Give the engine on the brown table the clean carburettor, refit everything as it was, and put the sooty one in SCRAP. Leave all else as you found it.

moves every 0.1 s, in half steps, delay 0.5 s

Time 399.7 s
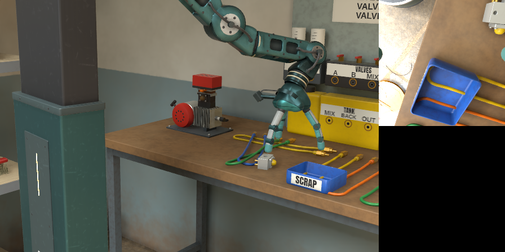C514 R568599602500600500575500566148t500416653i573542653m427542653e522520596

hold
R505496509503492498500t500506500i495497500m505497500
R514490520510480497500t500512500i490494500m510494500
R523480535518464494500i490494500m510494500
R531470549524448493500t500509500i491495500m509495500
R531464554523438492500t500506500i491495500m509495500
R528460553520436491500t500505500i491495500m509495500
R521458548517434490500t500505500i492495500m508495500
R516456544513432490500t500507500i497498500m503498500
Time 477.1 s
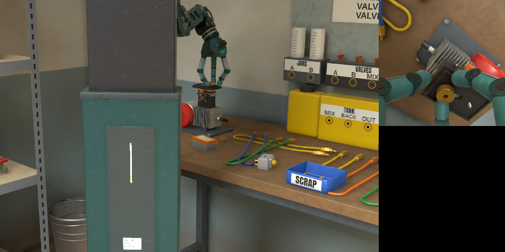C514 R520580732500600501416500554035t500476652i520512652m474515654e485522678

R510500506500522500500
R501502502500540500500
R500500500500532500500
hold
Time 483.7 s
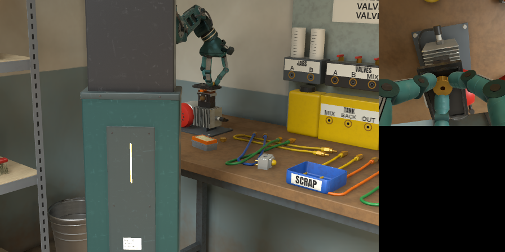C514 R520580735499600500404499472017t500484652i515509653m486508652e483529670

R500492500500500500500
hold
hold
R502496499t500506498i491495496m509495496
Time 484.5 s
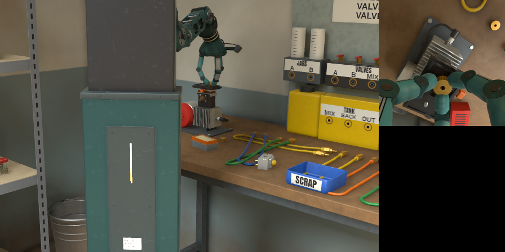C514 R520580735500600500437500422017t500484652i515509653m486508652e484534662

R500504500498614501500t500498499i502501499m498501499
R500502500497616499500t500498500m498501499
R500500500497616499500
R500500500497614499500i501501500
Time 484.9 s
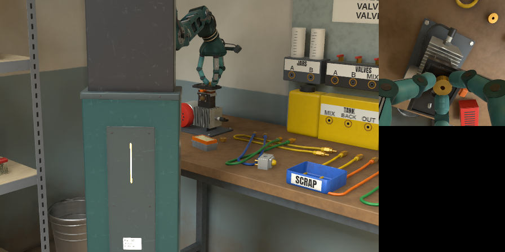C514 R520579735500600500422500437021t500482652i517510654m484509653e483533663

R500500500500608500500t500499500
R500500500499570498500t500499500
hold
hold
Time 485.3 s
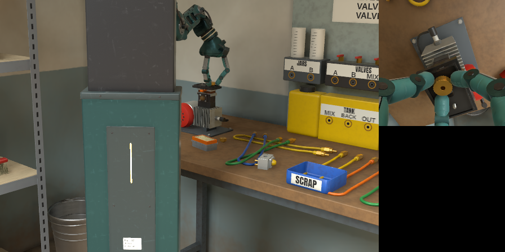C514 R520580735499600500401499515025t500480652i519511653m482510652e483527673

R499500498501500502500
hold
hold
R501500502t500502501i497498500m501499501
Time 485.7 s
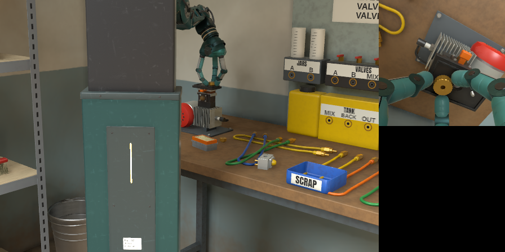C514 R520580736500600500428500570027t500479652i519511653m481511652e487515685

Rt500504501i495497500m503498501
Rt500505500
Rt500506500i495497500m505497500
Rt500501499i500500499m505497499
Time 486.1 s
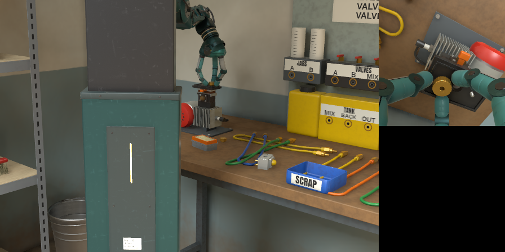C514 R520580735500600500429500570027t500479652i519511653m481511652e487514685

Ri500500499m505497499
Rt500507497i492495496m506496497
Rt500511495i487492494m510494494
R499500498500492500500t500512495i485491493m511494493
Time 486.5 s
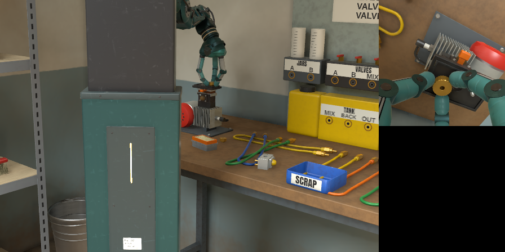C514 R520580735500600500429500570021t500481653i516509653m484509653e487514685

R500500500500454500500i487492493
R500498500500412500500
R500498500500390500500
R500500500502384499500t500514494i486491493m513492493
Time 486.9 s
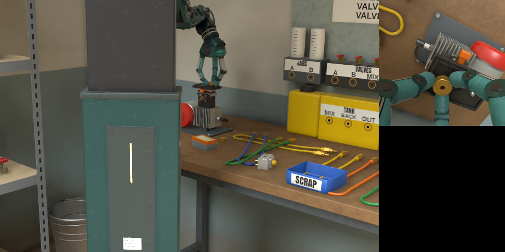C514 R520580736500600500428500570019t500482653i516509653m486508653e487514685

R500500504503384501500t500516493i487492493m516490491
R500500507503384501500t500519491i488492493m520488489
R496500514505382501500t500519491i488493492
R491500521505388501500i492495494
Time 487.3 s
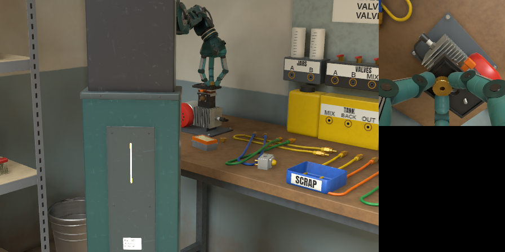C514 R520580735499600499406499535019t500481653i515508652m485509652e485520680

R488496528506426503500i496498498m526485487
R479490533507468505500
Rt500515493i500500501m517490491
hold
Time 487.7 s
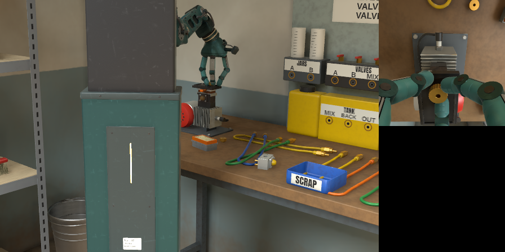C514 R522580732500600497410499456018t500480654i505503647m477513655e483531667

R488494532
Ri498499500
R488494532t500511495
R488488532
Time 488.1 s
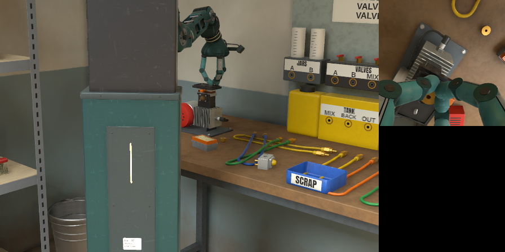C514 R522579731501600497437498422000t500488651i500500644m490506650e484534661

R486482531
R477468525t500512494i497498499m515492491
R462458515
R442478476498498501500
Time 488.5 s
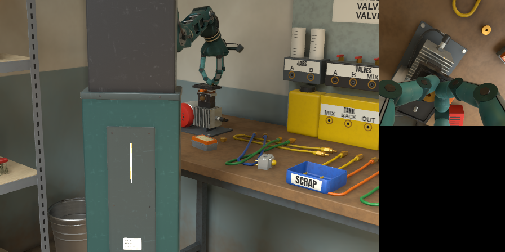C514 R522579731501600498438499422000t500488651i500500645m490506651e484534661

R425494451498496501500t500512494
R416498438501494502500t500503501i506504507m502499501
R413500437501492502500
R411506441498492501500t500504500i505503506m503498501
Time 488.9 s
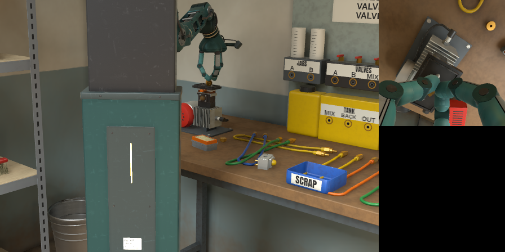C514 R519575734500600501438501422000t500488652i500500645m490506651e483534661

R408512444498490501500t500507499i501501503m505497500
R412522447498490501500m505497499
R443518466t500504498i497498499m505497498
R480506486t500506497i494497497m507496496
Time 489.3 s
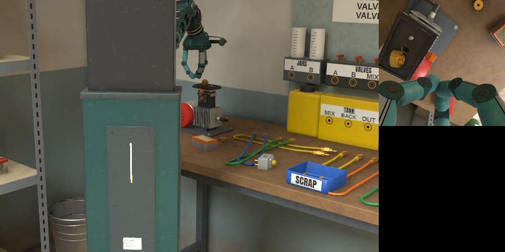C514 R504573724500600501441501420000t500488653i501501648m490506652e477539653

Ri494496497
Rt500507497
hold
hold
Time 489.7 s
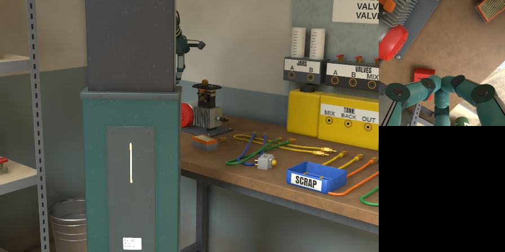C514 R485576713500600500446501416000t500491654i506503653m492505654e469543638

Rt500505497
R500494500500506500500t500504497i496497497m505497497 B500500500
R504480502500520500500t500496499i503502499m498501499
R507468508501540502500t500485499i515508500m488507499
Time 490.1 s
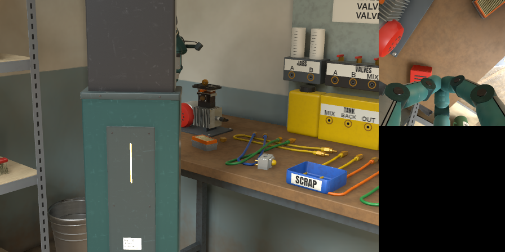C514 R485576712500600500446500416000t500491654i505503653m492504653e468544637

R512470514504562502500t500480499i520512500m482510499
R514478517507578505500t500483500
R516488516516584507500
R515494514523586508500
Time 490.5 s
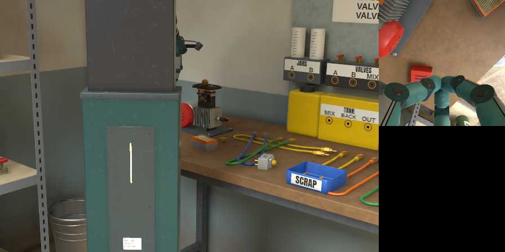C514 R485575712500600500443500418000t500491653i505503653m492504653e468544637

R516498512532586512500
R513498511538584515500
R513500511539582519500
R513502511539578524500t500501500
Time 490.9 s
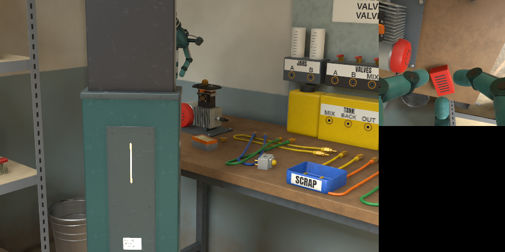C514 R487570715498600505412501452038t500472652i523513653m477513652e469542644

R514502513542576529500
R514502513541576532500
R514502513539574535500
R512500514535572540500
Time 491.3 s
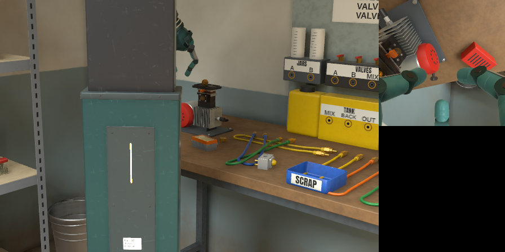C514 R490569718499595530401495512043t500470653i526515653m474515652e469542644

R514500513529570543500
R514502513529568546500
R513502515529568546500
R512502514527570547500
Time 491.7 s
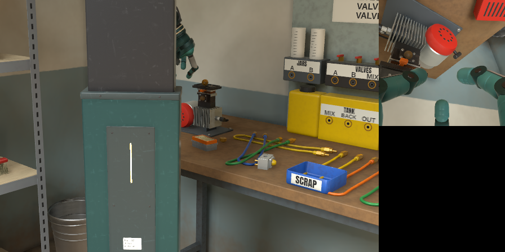C514 R493569722504583556425466556042t500471653i526515653m474515652e469543640

R512500514520570546500
R513498515514568548500
R514498517512570549500
R514500517511572547500
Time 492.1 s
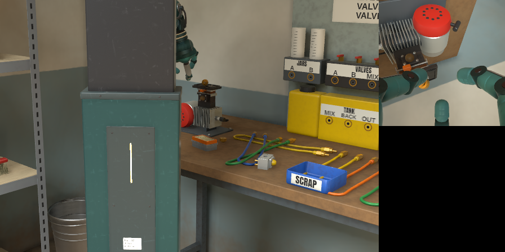C514 R496569725512571570475434571042t500471653i526515653m474515652e470543639

R512500516507574544500
R513498515502574543500
R514496517496576541500
R514498520491578540500
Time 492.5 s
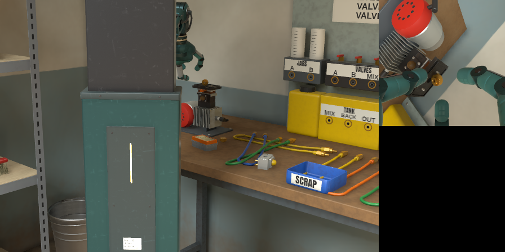C514 R499569728525568569533427559042t500471653i526515653m474515652e472543640

R514498520485582538500
R514498520483584535500
R515498519482584529500
R515498519482584524500
